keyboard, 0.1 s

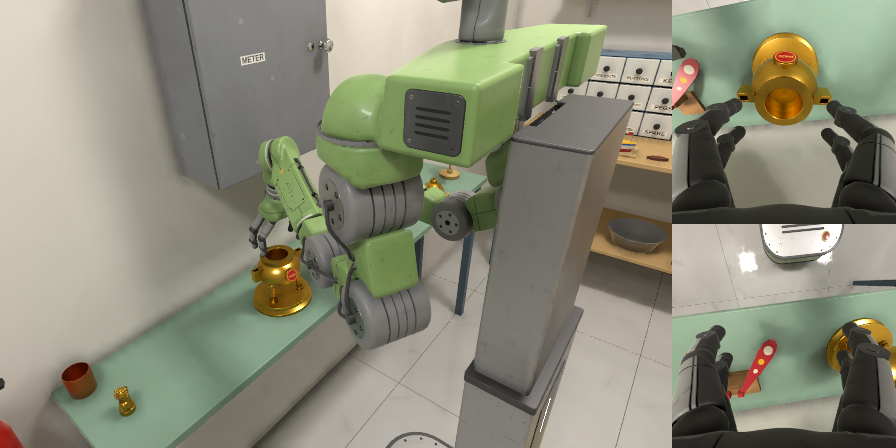R 31 653 1049, -5 100 -8, -69 -10 -72, 126, tips 18 -74 147, 18 74 147, -18 74 147, -18 -74 147. L -175 586 957, -14 97 18, -75 2 -66, 94, tips 19 55 147, 18 -55 147, -18 -56 147, -18 56 147. Base. Camera 788, -2 50 87, 100 4 0

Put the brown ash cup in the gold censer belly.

L> a2 s2 x2 thumb 0 -4 0 index 0 2 0 middle 0 2 0 ring 0 -2 0
